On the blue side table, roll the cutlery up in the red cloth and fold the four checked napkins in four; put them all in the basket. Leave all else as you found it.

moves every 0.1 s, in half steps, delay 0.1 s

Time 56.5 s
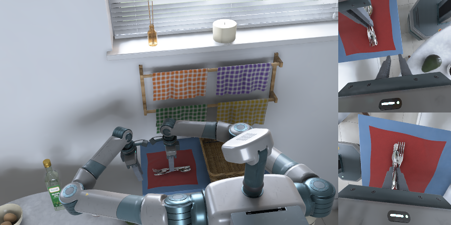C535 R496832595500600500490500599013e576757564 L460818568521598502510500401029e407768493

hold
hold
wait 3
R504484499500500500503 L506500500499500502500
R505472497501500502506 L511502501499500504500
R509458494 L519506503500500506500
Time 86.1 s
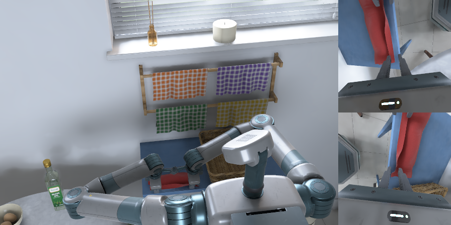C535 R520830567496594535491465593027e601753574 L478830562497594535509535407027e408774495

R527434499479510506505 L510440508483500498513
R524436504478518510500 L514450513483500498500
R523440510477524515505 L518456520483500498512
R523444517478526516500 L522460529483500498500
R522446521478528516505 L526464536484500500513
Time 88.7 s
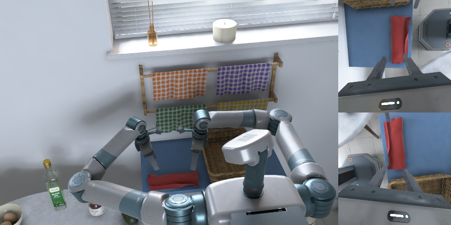C535 R522808577487599502514500599066e616750576 L476807582529595514526506404057e411767505

R469516506499488498503 L466478528505484465494
R469516506501488498500 L469478529505482465500
R469518506501488498500e457504495 L469478531505482465497
R467520507501488496500 L472478533510482466500
R464522506499488496500 L472476534512482468497
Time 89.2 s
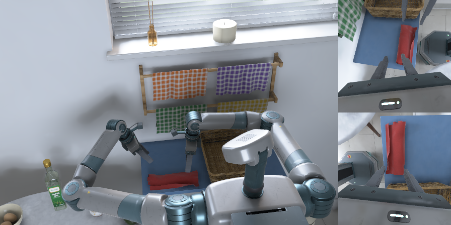C535 R515812579489599500505500600069e608751575 L469803588550584522539501408048e408768496

R460524507499490496500 L473476536514480469500
R456528508501490498503 L474474540517480471497
R453530511501490498500 L474474542517480473500
R453534509501490498500 L475474546519480472496
R455536508501490498500 L476476548519478472500
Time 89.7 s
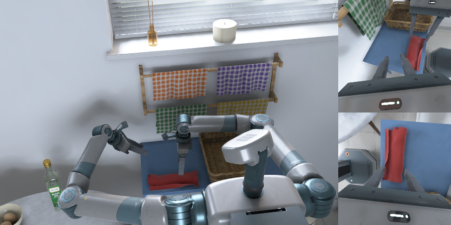C535 R507818581492600499498501600072e599753573 L464799596561570537550501414038e406770490

R460536507501490498500 L478478549519478472497
R467532507501492498500 L482482548519478472500
R476530504501492498500 L488486549519480472500e502522491
R484528500501494496500 L495492549518482474500
R494528500502496493500 L501496549518484476496
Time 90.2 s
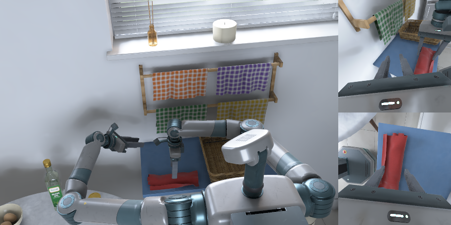C535 R499825582495600499492501600072e588757570 L459795607567550555563501422035e406774486

R497524497502498493500 L510500551519486478500
R499522498502500493500 L515504550520486480500
R499516498501500496500 L515504541516488483500
R502512499501500496500 L514502529513490486500
L509500516
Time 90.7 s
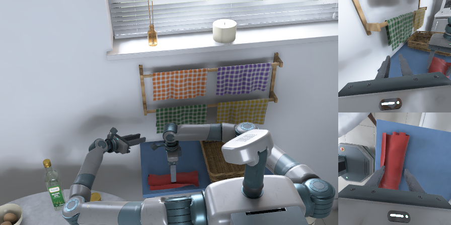C535 R498830582499600500490500600072e583759567 L461796617567533566570500429031e408781488

hold
R501498498
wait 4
L503496497
hold
hold
R502504499 L504496499
R502512499
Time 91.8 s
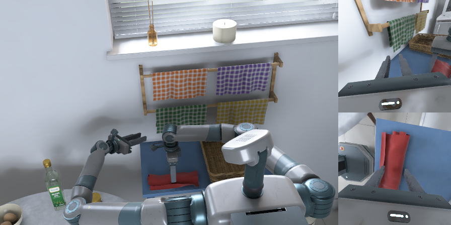C535 R498831582500600500490500600072e582760567 L462796619567530568572500430031e409784488

R502520501
R502524501e495512495
R502522499e495510495
R502516499
hold
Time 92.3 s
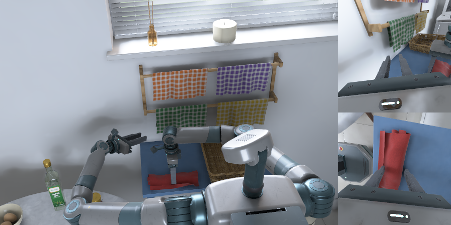C535 R498836583500600500490500600072e582762567 L462796619567530568572500430031e409784488

R502502499
hold
R501498498501500502487
hold
hold
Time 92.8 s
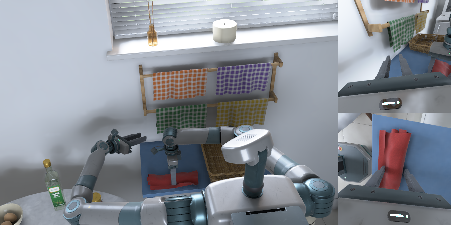C535 R498837583500600500490500600058e582762567 L462796619567530568572500430031e409784488

R504498499500500500500
R504498499500500500490
R504498499500500500490
R501498498500500500497
hold
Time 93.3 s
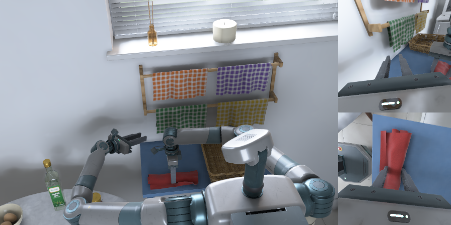C535 R498837583500600500490500600049e582762567 L462796619567530568572500430031e409784488

hold
hold
R501498498500500500490
hold
hold
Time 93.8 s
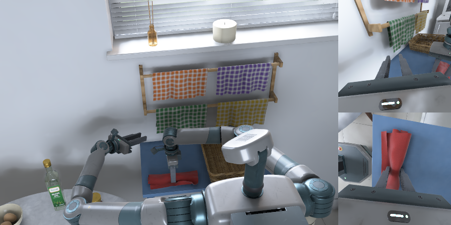C535 R498837583500600500490500600036e582762567 L462796619567530568572500430031e409784488

hold
R504498499500500500490
hold
hold
hold
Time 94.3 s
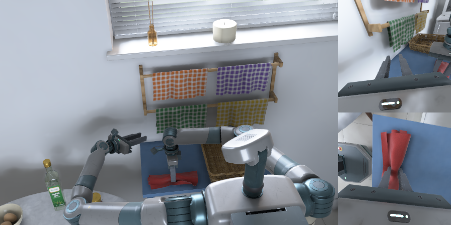C535 R498837583500600500490500600026e582762567 L462796619567530568572500430031e409784488

R501498498500500500490
hold
R501498498500500500497
hold
R502496499501500502492
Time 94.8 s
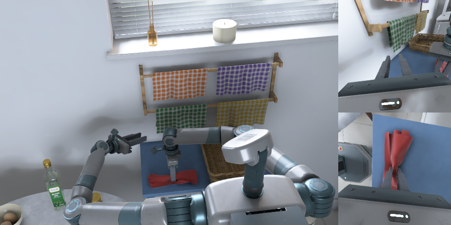C535 R498837583500600500490500600015e581763567 L462796619567530568572500430031e409784488

hold
hold
hold
R503498497502500499495
hold
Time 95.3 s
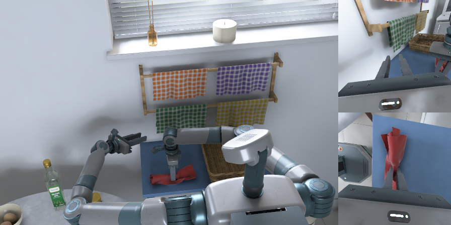C535 R498837583499600500490500600011e582762567 L462796619567530568572500430031e409784488

hold
hold
hold
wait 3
R502494499
R502488499
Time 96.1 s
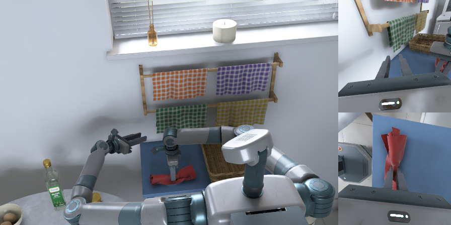C535 R498836583500600500490500600011e582762567 L462796619567530568572500430031e409784488

R502478501
R502470501
R503464503
R503462503498500499500
R503462505498502499500
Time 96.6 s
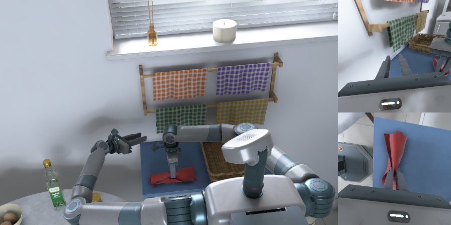C535 R498831584500600500490500600008e582759567 L462796619567530568572500430031e409784488

R503460505499506498500
R506458507500510500500
R510456508500514500500
R513454511500518500500
R514452513500518500500e507468502
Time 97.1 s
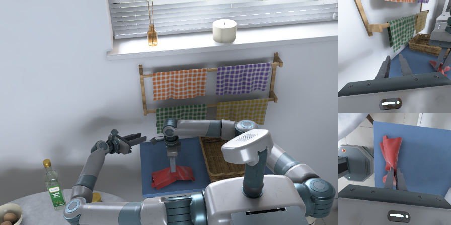C535 R499824585500600499496501600008e582756567 L462796619567530568572500430031e409784488

R516448514502520499500
R518448514500518500500
R516456512500516500500
R513468509500510500500
R507480504500506500500
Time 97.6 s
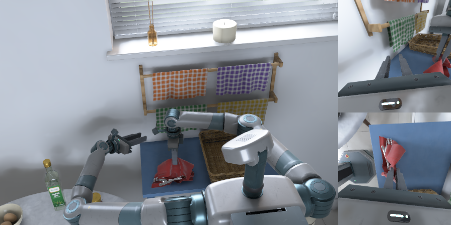C535 R502814588500600499509501600008e584749569 L462796619567530568572500430031e409784488

hold
hold
hold
hold
hold
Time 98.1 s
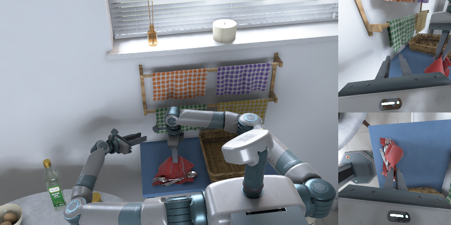C535 R502812589500600499511501599008e585748569 L462796619567530568572500430031e409784488

hold
hold
hold
hold
hold
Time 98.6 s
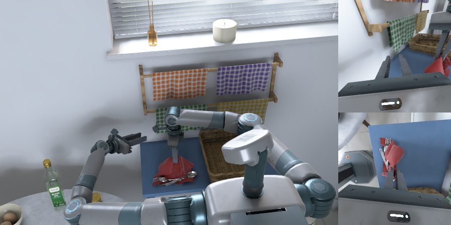C535 R502813589501600499511501599008e585748569 L462796619567530568572500430031e409784488

hold
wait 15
R500500506501498502500
R496502516501494502500
R491506529502490501500
R487510537502488499500
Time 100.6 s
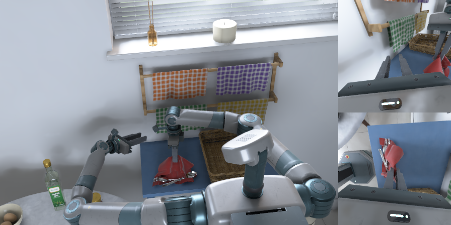C535 R501813591500600499508501600008e584749568 L462796619567530568572500430031e409784488

R486514541502486499500
R486518541502486501500
R488520540502486501500
R490522538504488501500
R491524536506490500500
